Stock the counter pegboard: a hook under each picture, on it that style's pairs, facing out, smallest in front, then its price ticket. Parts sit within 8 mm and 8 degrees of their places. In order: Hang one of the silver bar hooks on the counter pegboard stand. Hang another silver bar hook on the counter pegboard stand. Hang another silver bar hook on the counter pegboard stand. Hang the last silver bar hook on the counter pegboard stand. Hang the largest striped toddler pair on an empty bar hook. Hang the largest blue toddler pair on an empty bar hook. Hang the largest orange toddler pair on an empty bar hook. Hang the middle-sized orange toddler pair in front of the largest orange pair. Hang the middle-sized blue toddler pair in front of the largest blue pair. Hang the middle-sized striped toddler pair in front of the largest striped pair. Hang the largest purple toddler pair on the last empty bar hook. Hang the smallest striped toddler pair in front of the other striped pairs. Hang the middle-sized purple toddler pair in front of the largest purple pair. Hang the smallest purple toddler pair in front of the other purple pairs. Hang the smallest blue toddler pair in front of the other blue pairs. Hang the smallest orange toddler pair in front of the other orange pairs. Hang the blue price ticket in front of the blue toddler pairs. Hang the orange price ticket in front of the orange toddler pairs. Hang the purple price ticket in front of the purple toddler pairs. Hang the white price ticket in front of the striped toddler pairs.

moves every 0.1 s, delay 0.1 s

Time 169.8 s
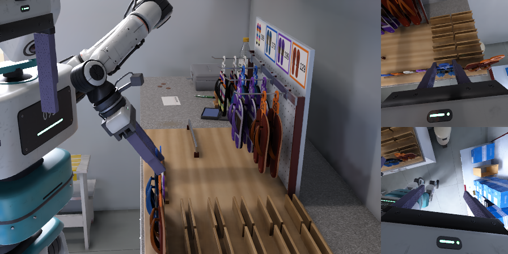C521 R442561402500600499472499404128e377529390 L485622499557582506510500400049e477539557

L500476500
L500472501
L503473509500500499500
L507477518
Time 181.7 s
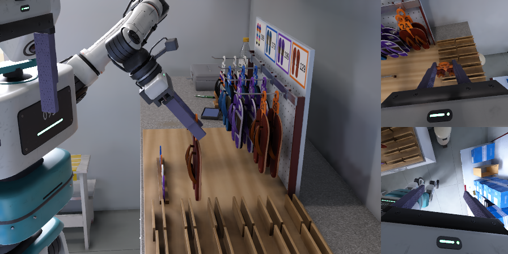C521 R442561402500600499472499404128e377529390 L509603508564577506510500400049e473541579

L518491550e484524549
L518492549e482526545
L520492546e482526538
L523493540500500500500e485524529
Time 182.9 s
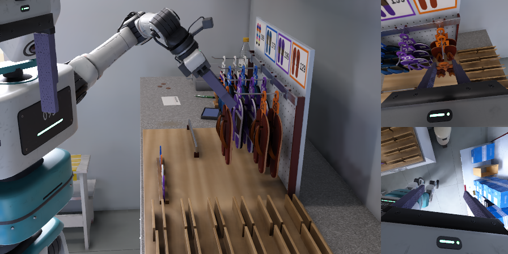C521 R442561402500600499472499404128e377529390 L529597543564576506510500401049e463560609

L512501501
L520502502
L526503503
L527504503
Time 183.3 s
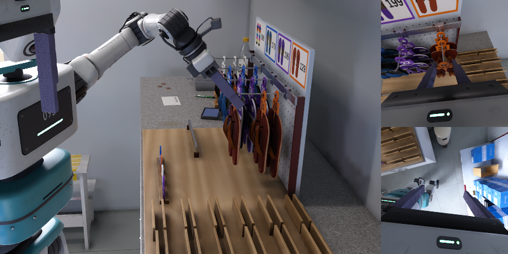C521 R442561402500600499472499404128e377529390 L536598544564577506510500401049e464560608

L524505503
L516505502
L508505501
L503503500
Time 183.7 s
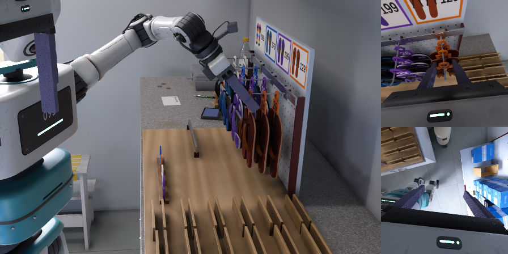C521 R442561402500600499472499404128e377529390 L545600545564577506510500401049e467561606

hold
hold
L500500500500500500513
hold
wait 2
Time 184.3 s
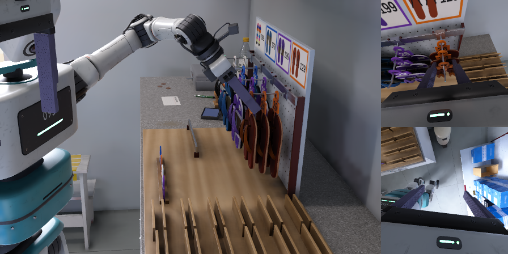C521 R442561402500600499472499404128e377529390 L545601545564576506510500401049e467562606

hold
hold
hold
hold
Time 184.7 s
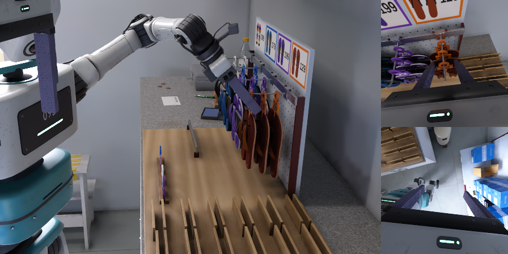C521 R442561402500600499472499404128e377529390 L545601545564576506510500401062e467562606

L495494500
L490487499
L482478498e493490501
L475471497e491486500
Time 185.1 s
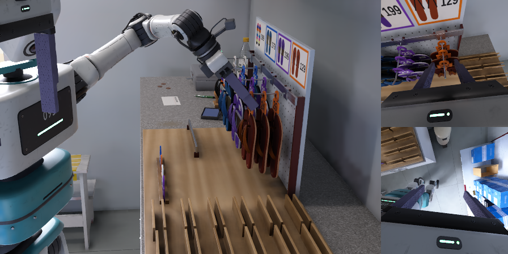C521 R442561402500600499472499404128e377529390 L542597545564576506510500400062e467561607

L474469497
L478473497
L485482498
L491489499
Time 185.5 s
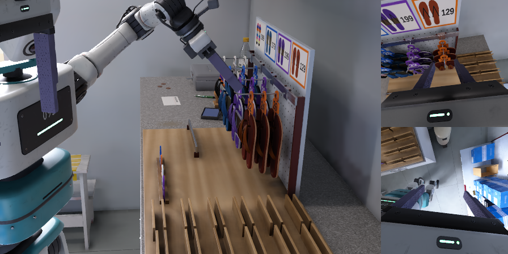C521 R442561402500600499472499404128e377528390 L531584543565576506510500400062e463556607

L496495500
hold
hold
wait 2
L500500500 B496500505
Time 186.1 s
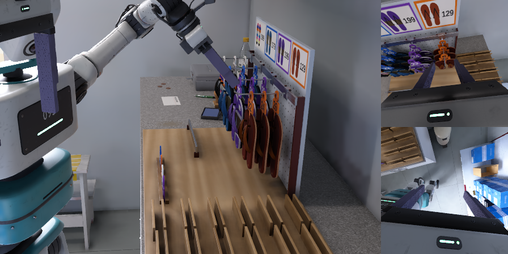C521 R442561402500600499472499404128e377528390 L530582543564576506510500400062e462554606

B483500517
B468499533
R496498503 L495498503 B456498544
B453498547
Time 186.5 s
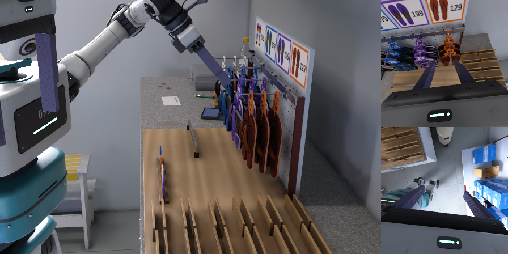C521 R441561406499600499477499403128e376529391 L521583552563577510515500401062e450554612

R500500500 B459499541
B473499528
hold
R503502498 L504502498
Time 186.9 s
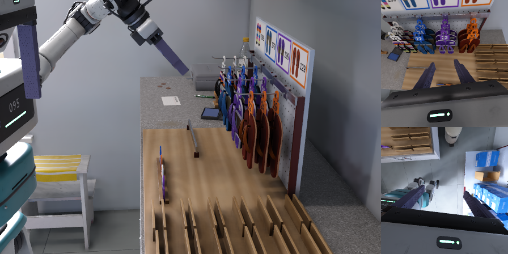C521 R433560418500600499489499401128e372528395 L495582573563576517527499404062e418555623

hold
L501500500
hold
R499499500
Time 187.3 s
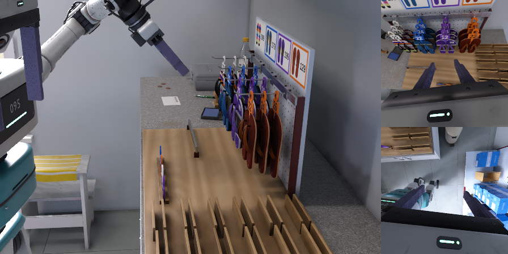C521 R435561417500600499489499401128e372529394 L496583572562576517527500404062e419554622

hold
hold
hold
L497507501500501501496
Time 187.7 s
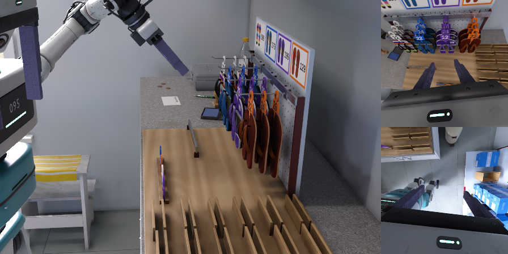C521 R434561417500600499489499401128e372528394 L496582572562576517527500404062e419554622

L494517503499501502500
L490530506499502504500
L487541508499504505500
L485547509498504506500
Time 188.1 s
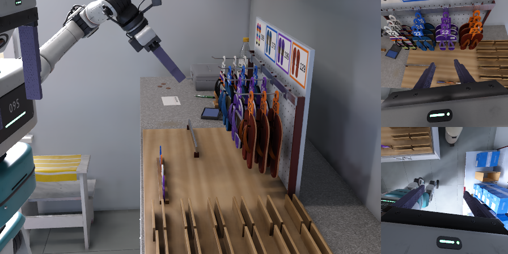C521 R434561417500600499489499401128e372528394 L493590573560579516525500403059e417559625

L484549510498504506500
L482549509499505507500
L482549510499505508500
L481548510499505508500
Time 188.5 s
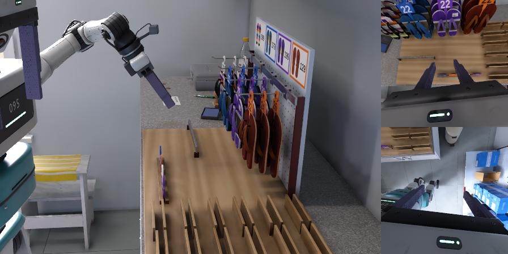C521 R434561417500600499489499401128e372528394 L486611578553584510519500402058e411572633

L481548510499505507500
L485546508499504506500
L490544506499503505500
L496535504
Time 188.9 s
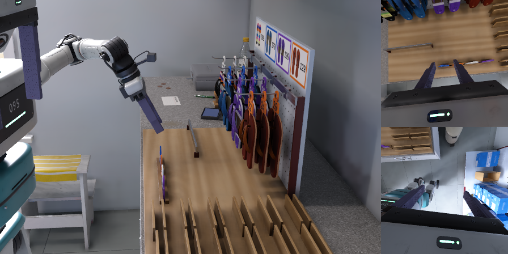C521 R434561417500600499489499401128e372528394 L479632582545589505511500401058e403584637

L499524502500501501500
L500513501
hold
L501500500
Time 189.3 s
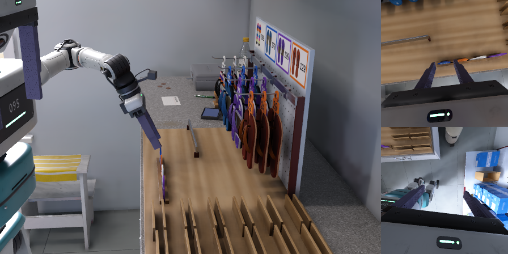C521 R434561417500600499489499401128e372528394 L478644583542590504509500400058e401588638

hold
hold
L500500500
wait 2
L500508501
L501517502
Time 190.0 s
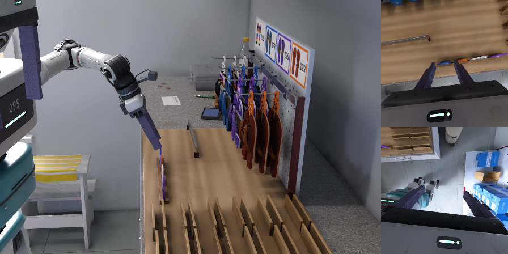C521 R434561417500600499489499401128e372528394 L478645583543590504509500400058e401588638

L502524502
L503527501
L503523500
L502516500
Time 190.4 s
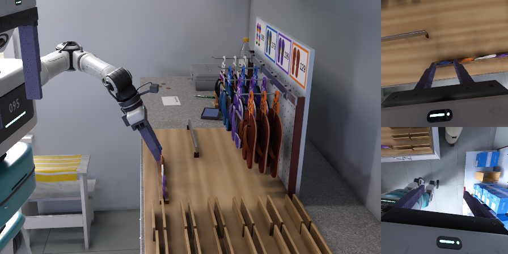C521 R434561417500600499489499401128e372528394 L479655584542591504509500400058e401589638

L501507500
L500502500
hold
L500500500500500500487
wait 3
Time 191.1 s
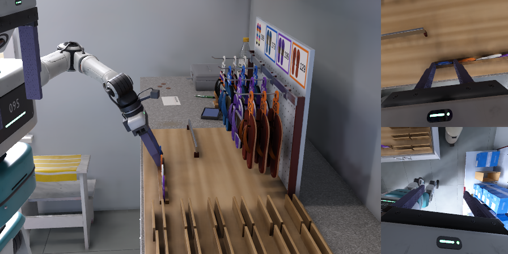C521 R434561417500600499489499401128e372528394 L479658584543590504510500400058e402589638

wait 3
L500500500500500500496
hold
hold
L500492500
L501481501
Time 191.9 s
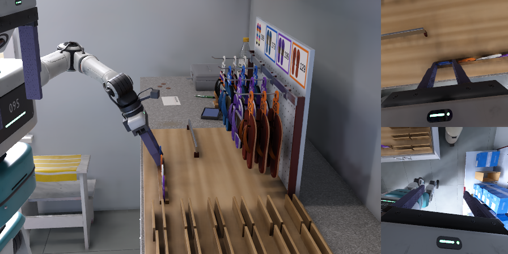C521 R434561417500600499489499401128e372528394 L479658584543590504510500400049e402589638

L506468505
L513459511
L521458518500500501500
L526460522
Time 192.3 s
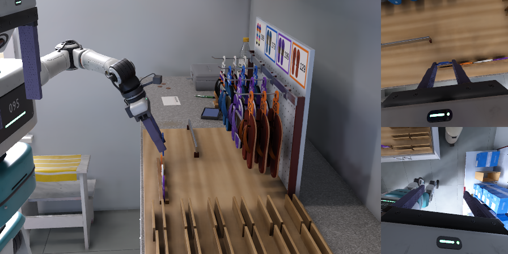C521 R434561417500600499489499401128e372528394 L482645586543590504509500400049e401588638

L528461523
L529461524
L528460523e512482495
L527458522
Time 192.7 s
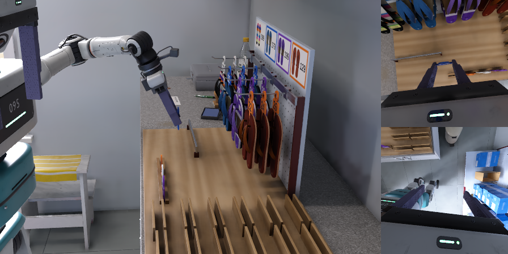C521 R434561417500600499489499401128e372528394 L494627596542591503509500400049e406583636

L525457522501499499500
L524458522
L525461521
L525466519
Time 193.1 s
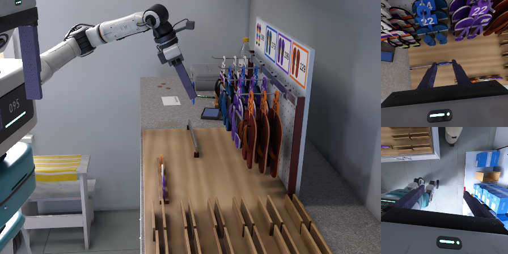C521 R434561417500600499489499401128e372528394 L506609606542591504510500400049e413574632

L524476514
L520487508
L513495504500500499500
hold
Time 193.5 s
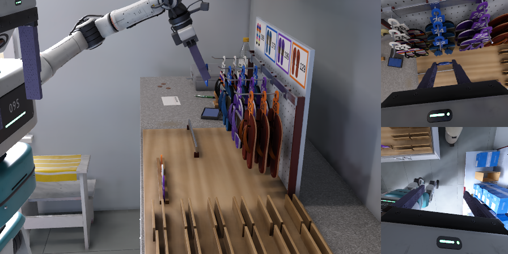C521 R434561417500600499489499401128e372528394 L516598612542591504510500400049e421567626

hold
L500500500
hold
hold
hold
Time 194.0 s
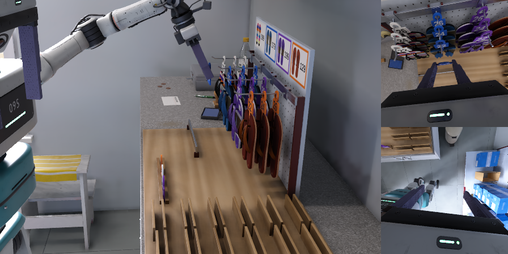C521 R434561417500600499489499401128e372528394 L517597612543590504510500400049e422567626

L506500502
L514501504
L523504505
L528506504
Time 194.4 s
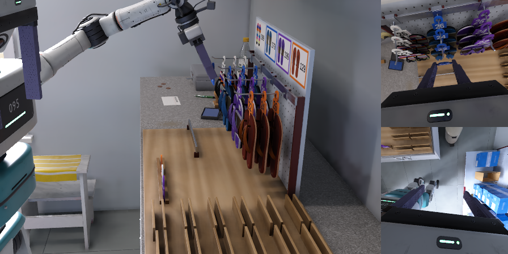C521 R434561417500600499489499401128e372528394 L521598613542591503509499400049e424566624

L521507502e513495489
L511507501
L503504501
hold
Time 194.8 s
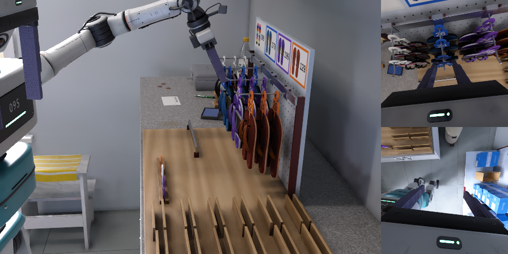C521 R434561417500600499489499401128e372528394 L529600614542590504510500400049e430565620

hold
hold
L500501500500500500513
hold
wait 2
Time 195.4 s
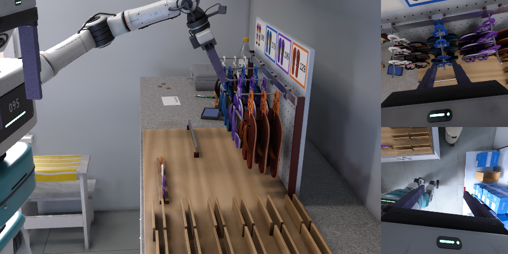C521 R434561417500600499489499401128e372528394 L529601614543590504509500400049e430565620

hold
hold
hold
hold
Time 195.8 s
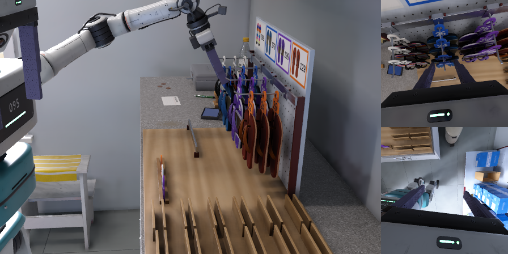C521 R434561417500600499489499401128e372528394 L529601614543590504509500400062e430565620

hold
hold
hold
L501499500
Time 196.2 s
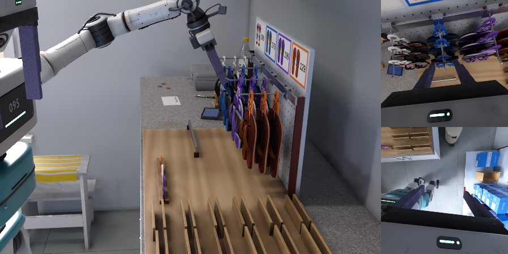C521 R434561417500600499489499401128e372528394 L529601614543590504509500400062e430565620

hold
L500500500
hold
L499499500
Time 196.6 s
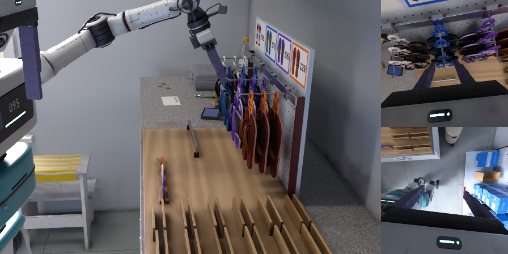C521 R434561417500600499489499401128e372528394 L529601614543590504509500400062e430565620

L497494500
L494488499
L492488498
L490493496500500500496
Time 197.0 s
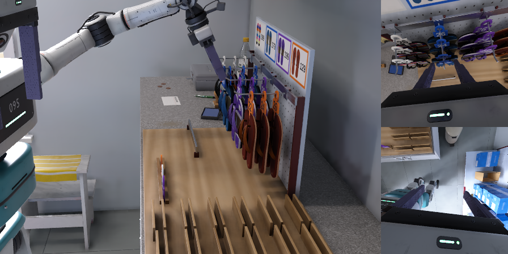C521 R434561417500600499489499401128e372528394 L528597614543590504509500400062e430564620

L484504488
L477515480
L472523475501499501500
L469528472
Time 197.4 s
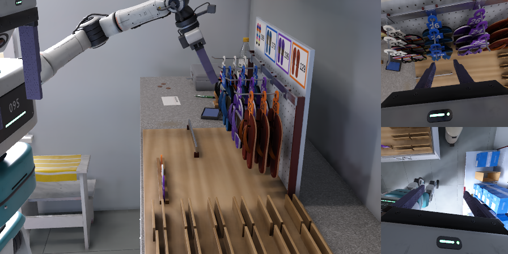C521 R434561417500600499489499401128e372528394 L519601607543590504510500400058e424566624

L469530470
L469531470499500502500
L469531469
L469531468498501502500
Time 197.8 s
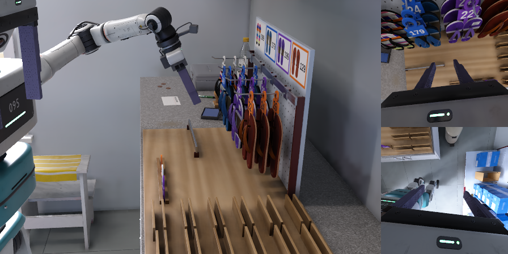C521 R434561417500600499489499401128e372528394 L505614594542591505511501401058e417572630

L469530468
L469529468499501503500e496502502
L470529467
L470528468
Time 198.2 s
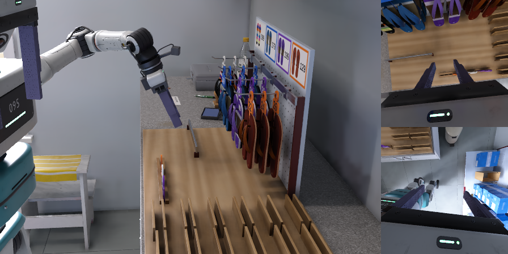C521 R434561417500600499489499401128e372528394 L491627580540592504510500400058e414576632

L472529470
L477528474
L485526483
L493521491
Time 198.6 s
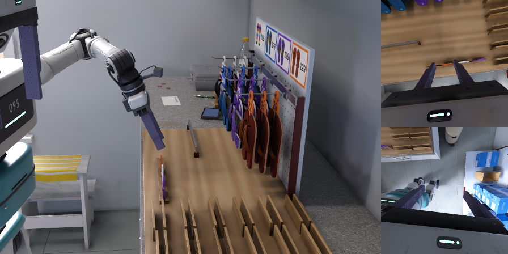C521 R434561417500600499489499401128e372528394 L480640568539592504510500400058e417577631

L497512496
L500505499
L500501500
L500500500
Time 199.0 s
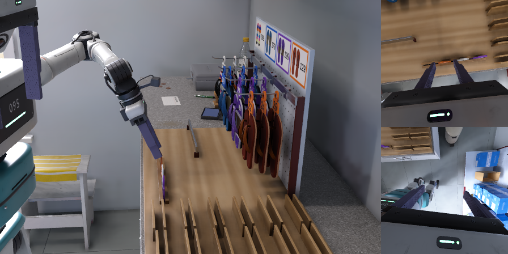C521 R434561417500600499489499401128e372528394 L479644567539592503510500400058e418578631

hold
hold
L501508501
L503516501
L504524501
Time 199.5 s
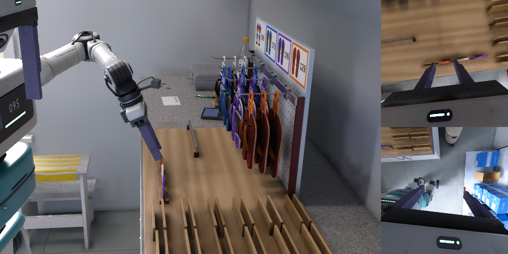C521 R434561417500600499489499401128e372528394 L479647567539592503509500400058e418578631

L504528500e505503499
L503523500
L502515500
L501508500
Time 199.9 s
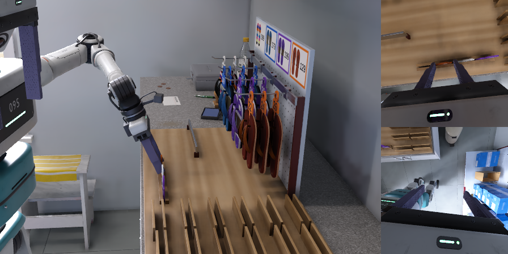C521 R434561417500600499489499401128e372528394 L481657567539592503510500400058e420580630

hold
hold
L500499500500500500487
hold
hold
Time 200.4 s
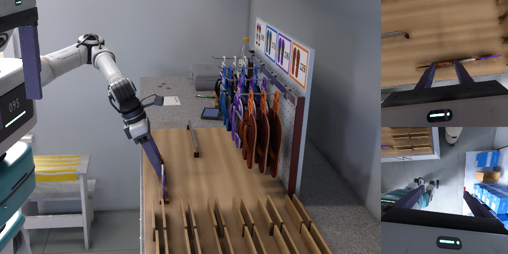C521 R434561417500600499489499401128e372528394 L481658567539592503510500400058e421581630

hold
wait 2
L500493501
L501484500
L504472498
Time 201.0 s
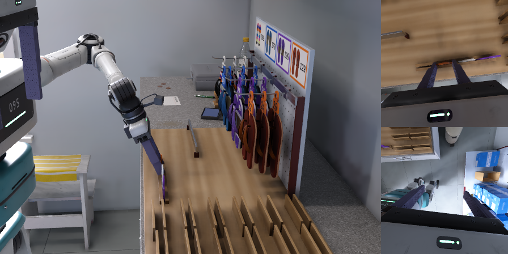C521 R434561417500600499489499401128e372528394 L481657567539592503509500400049e420580630

L510462497
L519460493
L527463489501500501500e520476483
L532466487
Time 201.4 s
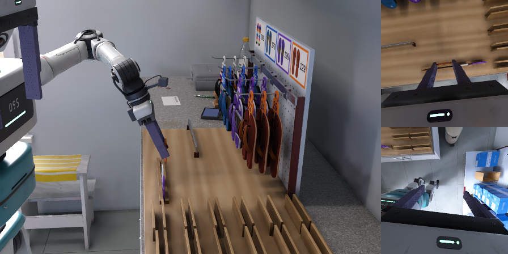C521 R434561417500600499489499401128e372528394 L486642565539592503510499400049e422576628

L534467485
L532466484
L530465483
L528464482499500498500
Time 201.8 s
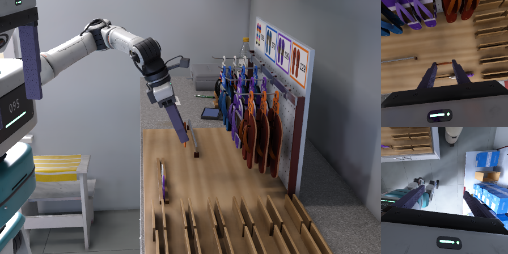C521 R434561417500600499489499401128e372528394 L500627559538593504510500400049e432566618

L527463480
L525462480e515480472
L524463480e514480469
L525467482e513484469
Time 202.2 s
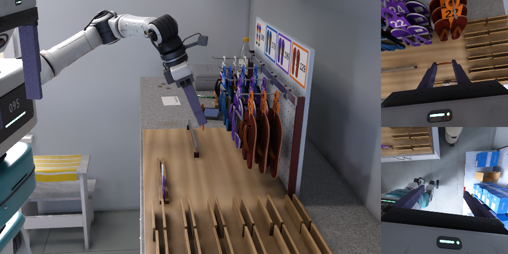C521 R434561417500600499489499401128e372528394 L512610550539592503510499400049e440558607

L526472485
L524481492
L520491497
L512497500
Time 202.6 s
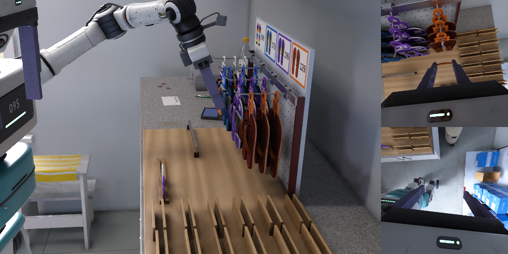C521 R434561417500600499489499401128e372529394 L522598543539592503510499400049e445553594

L505499500
hold
hold
hold
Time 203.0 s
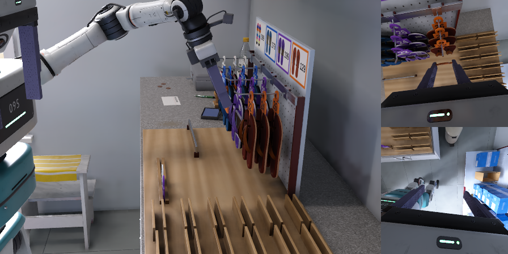C521 R434561417500600499489499401128e372529394 L525597543539592503510499400049e446553591

hold
L507500501
L515501502
L523504502
L527506502
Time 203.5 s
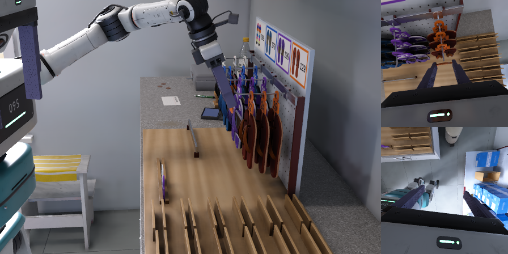C521 R434561417500600499489499401128e372529394 L530598544539592503510499400049e448554589

L520507502
L511507501501500499500
L505504501
hold
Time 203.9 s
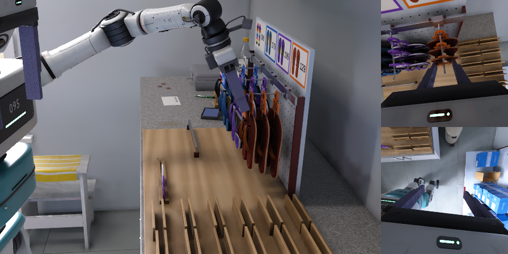C521 R434561417500600499489499401128e372529394 L537601544539592504510500400049e451556584

hold
hold
L500500500500500500513
hold
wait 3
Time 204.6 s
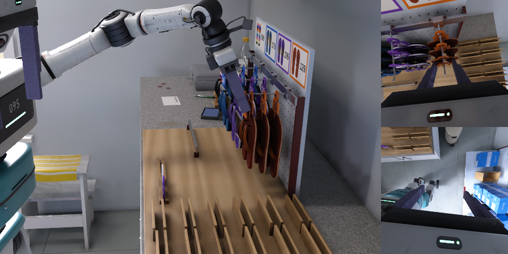C521 R434561417500600499489499401128e372529394 L538601544539592504510500400055e451556584

hold
hold
hold
L497493500
L494487499500500500496
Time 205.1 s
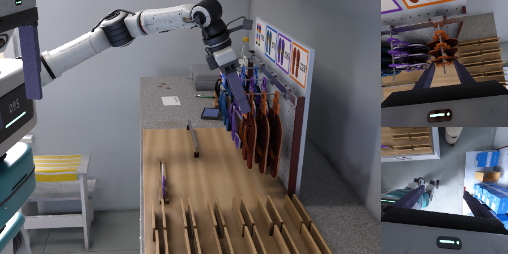C521 R434561417500600499489499401128e372529394 L538601544539592504510500400062e451556584

L491488499
L488496498
L480509497500500498500
L471521495500500496500
